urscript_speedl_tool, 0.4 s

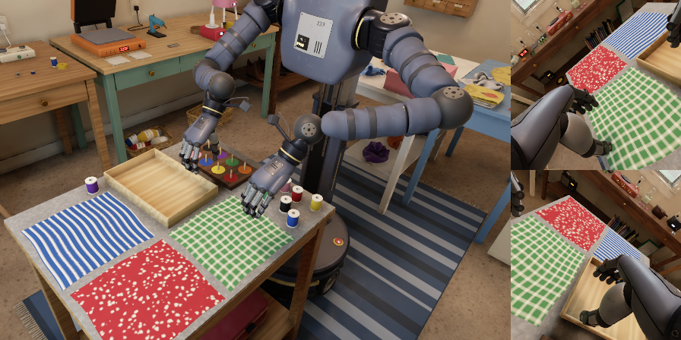R -101 605 846, 8 100 -3, -63 3 -78, 65, tips 15 7 125, 21 87 126, 4 87 125, -12 87 122, -27 89 109. L 54 605 693, -4 100 8, 78 -2 63, 64, tips 15 -7 125, 21 -87 126, 4 -87 125, -12 -88 122, -28 -89 109. Base. Camera 1525, 4 59 81, 100 -7 0

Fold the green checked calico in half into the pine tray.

speedl(in_tool([0.101, 0.068, 0.107, 0.02, 0.06, -0.05]), a=5) # right
rq_move(83) # right
set_thumb([0.000, 0.000, 0.000]) # right
set_index([0.000, 0.000, 0.000]) # right
set_middle([0.000, 0.000, 0.000]) # right
set_ring([0.000, 0.000, 0.000]) # right
set_little([0.000, 0.000, 0.000]) # right
speedl(in_tool([-0.046, -0.057, 0.093, -0.03, 0.05, 0.03]), a=5) # left
rq_move(83) # left
set_thumb([0.000, 0.000, 0.000]) # left
set_index([0.000, 0.000, 0.000]) # left
set_middle([0.000, 0.000, 0.000]) # left
set_ring([0.000, 0.000, 0.000]) # left
set_little([0.000, 0.000, 0.000]) # left
set_base([0.000, 0.000, 0.000])
